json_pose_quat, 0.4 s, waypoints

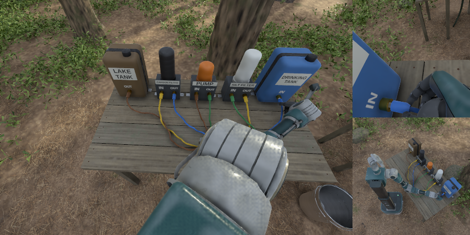R -72 -795 863, 62 -49 -61, -77 -51 -38, 2, tips 15 35 123, 17 60 124, 6 44 69, -10 40 61, -21 40 56. Base. Head -53 56. Camera 91 -63 1460, 34 -44 -83, -80 -60 0
{"arm": {"position": [-0.072, -0.795, 0.863], "rotation": [0.039, 0.748, -0.494, 0.441], "gripper": 0.002, "thumb": [0.015, 0.035, 0.123], "index": [0.017, 0.060, 0.124], "middle": [0.006, 0.044, 0.069], "ring": [-0.010, 0.040, 0.061], "little": [-0.021, 0.040, 0.056]}, "base": [0.000, 0.000, 0.000], "head": [-0.924, 0.976]}

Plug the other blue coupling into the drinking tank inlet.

{"arm": {"position": [-0.072, -0.796, 0.865], "rotation": [0.032, 0.756, -0.491, 0.432], "gripper": 0.000, "thumb": [0.018, 0.060, 0.111], "index": [0.020, 0.035, 0.112], "middle": [0.007, 0.044, 0.065], "ring": [-0.010, 0.040, 0.058], "little": [-0.021, 0.040, 0.053]}, "base": [0.000, 0.000, 0.001]}
